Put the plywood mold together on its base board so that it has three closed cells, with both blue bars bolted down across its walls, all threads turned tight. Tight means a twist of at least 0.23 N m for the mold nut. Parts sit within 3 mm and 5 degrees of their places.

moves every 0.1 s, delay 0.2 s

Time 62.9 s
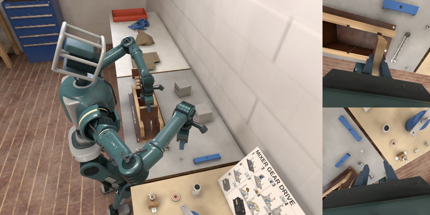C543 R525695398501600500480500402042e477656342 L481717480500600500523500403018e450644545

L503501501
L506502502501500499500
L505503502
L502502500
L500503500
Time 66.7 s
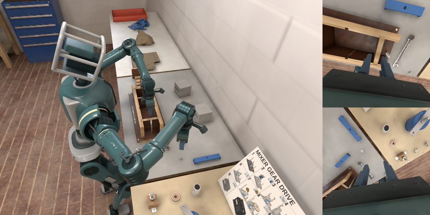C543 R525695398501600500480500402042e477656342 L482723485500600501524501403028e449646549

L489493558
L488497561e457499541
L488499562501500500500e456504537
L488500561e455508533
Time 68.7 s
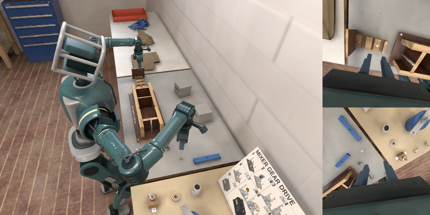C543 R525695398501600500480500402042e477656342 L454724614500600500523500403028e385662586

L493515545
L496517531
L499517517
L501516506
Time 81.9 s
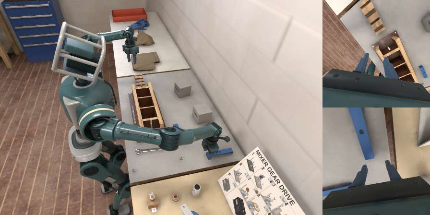C543 R568749425501600500523500403052e508668385 L446696582500600500585500447042e373658584

R493439496500502500500
R489439494500503500500
R486439492500504500500
R482443489500505501500
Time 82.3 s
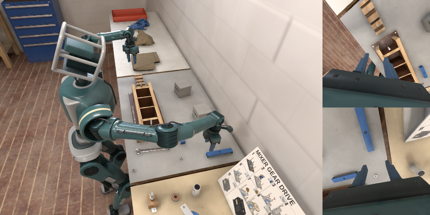C543 R566724423502600501520500402052e504655378 L446696582500600500585500447042e373658584

R480447487500506501500
R479455487499506501500
R479464488499506501500e485485484
R482474489500505501500
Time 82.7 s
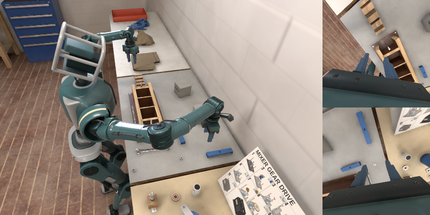C543 R558700418502600501512501401052e497647370 L446696582500600500585500447042e373658584

R484480490500504500500
R481480488500505500500
R474476484500508500500
R466475479500510501500
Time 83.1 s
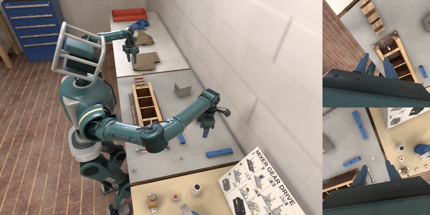C543 R550689413502600500505500400052e492643363 L446696582500600500585500447042e373658584

R462477477500510501500
R466487480500509500500
R473497484500508500500e483508480
R480507488499506501500
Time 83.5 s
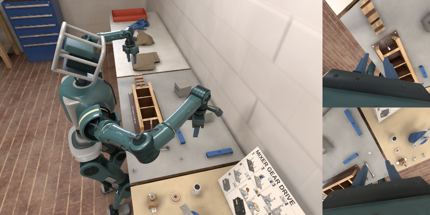C543 R536679404502600501491501400052e483646351 L446696582500600500585500447042e373658584

R484514491500504501500
R488525493500503501500
R491532494500503501500 L500500500
R494530496
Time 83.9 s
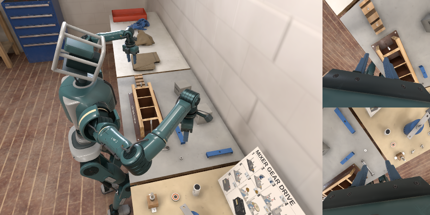C543 R527683400502600501483501402052e478652345 L446696582500600500585500447042e373658584

R497521499
R499511500
hold
hold
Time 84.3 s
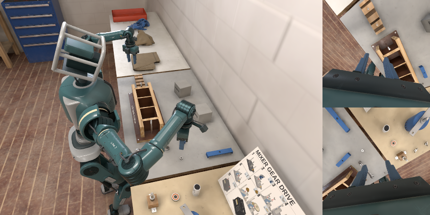C543 R525694398501600500480500402052e477657342 L446696582500600500585500447042e373658584

hold
hold
hold
R501500500
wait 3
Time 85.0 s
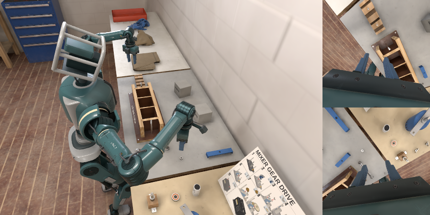C543 R525694398501600500481501402052e477657342 L446696582500600500585500447042e373658584

B501501495
B505504481
B511508463
B515510451
B515511449
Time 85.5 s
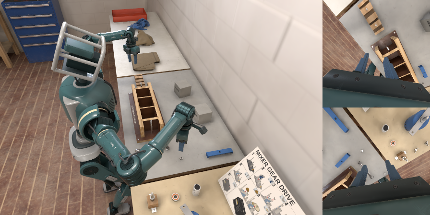C543 R524694395501600500477501403052e472657340 L451696582500600500583500444042e382658588

B512509458
B507505475
hold
hold
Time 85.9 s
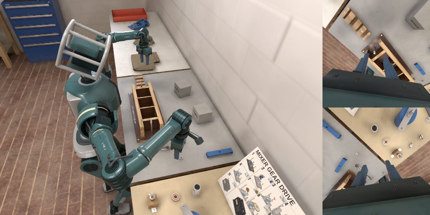C543 R519695385501600500464501407052e461657338 L472696579499600500574500433042e402658594

hold
hold
hold
hold
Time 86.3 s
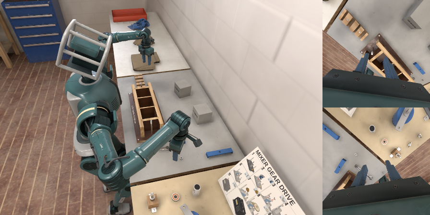C543 R519694384501600500464501407052e461657338 L473696579500600500574500433042e402658594

hold
L503502494500503500510
L507506486500508500500
L514510473500516500500
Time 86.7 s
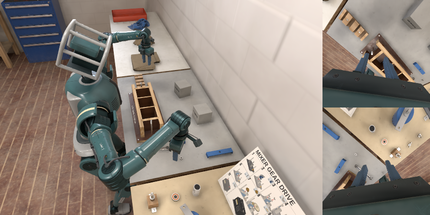C543 R519694384501600500464501407052e461657338 L473696578500600500573500432045e402658594

L520514461500522500500
L525517452500527500500
L527519448500529500500e542481488
L528520447499530500500e546482484
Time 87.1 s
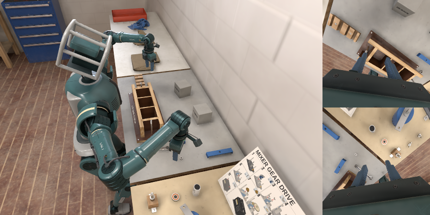C543 R519694384501600500464500407052e461657338 L481702563500600501550501413052e413653592

L527520447499530500500
L528520446499531500500
L528519446499531500500
L528519446499530499500
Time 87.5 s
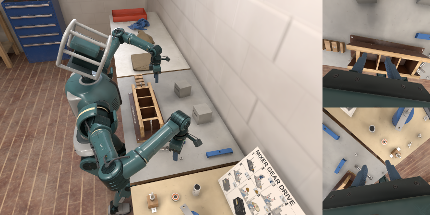C543 R519694384501600500464500407052e461657338 L493710541499600501507501400052e434647584

L528520446499530499500e547501466
L528519447499530499500
L528519447500530499500
L528520447500531499500
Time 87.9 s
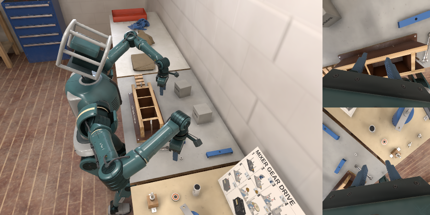C543 R519695384501600500464500407052e461657338 L505719518499600500463500407052e455648570

L528520447499530500500
L528521447499530500500
L528524448499530499500
L526528451499528499500
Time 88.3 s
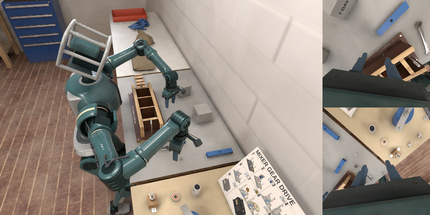C543 R519694384501600500464500407052e461657338 L517728495498600500426499433052e471655551

L524532455499526499500
L520532465500520499500
L514531475500514499500
L508529487500508499500
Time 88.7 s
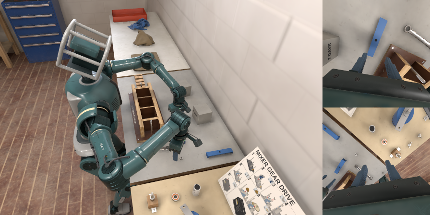C543 R519695384501600500464500407052e461657338 L527741477499600500407499465052e479667530

L505528495
L503525498500501499500
L501519499
L500510500
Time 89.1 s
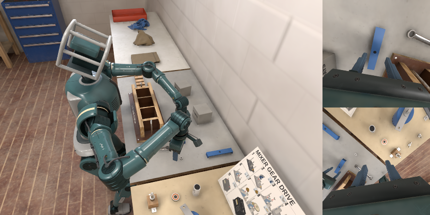C543 R519695384501600500464500407052e461657338 L530753473499600501404499472052e480675524

L500504501
hold
hold
L500500500
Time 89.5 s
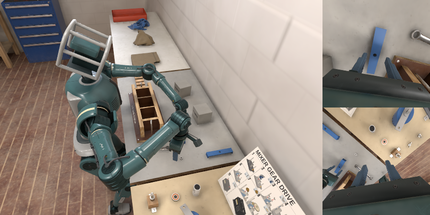C543 R519695384501600500464501407052e461657338 L530755473500600501404500472052e480677523

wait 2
L501507501
L502513503
L502516503
L501515501
L500510500
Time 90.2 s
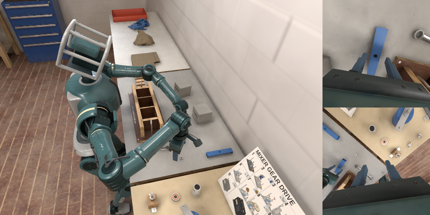C543 R519695384501600500464501407052e461657338 L530759474500600501404500472052e480680523

L500504500
hold
L500500500500500500460
L500500500500500500460
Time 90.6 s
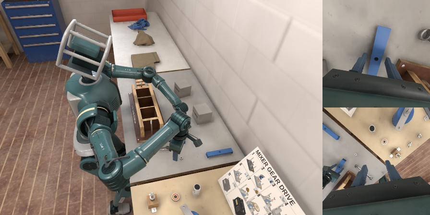C543 R519695384501600500464501407052e461657338 L530762474500600501404500472052e480681522

L500500500500500500460
L500499500500500500460
hold
hold
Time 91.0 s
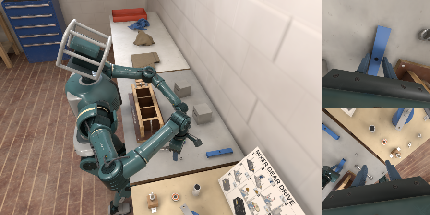C543 R519695384501600500464501407052e461657338 L530762474500600501404500472030e480681522

hold
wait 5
L500490501
L500481501
L499476504500498499500e501481509
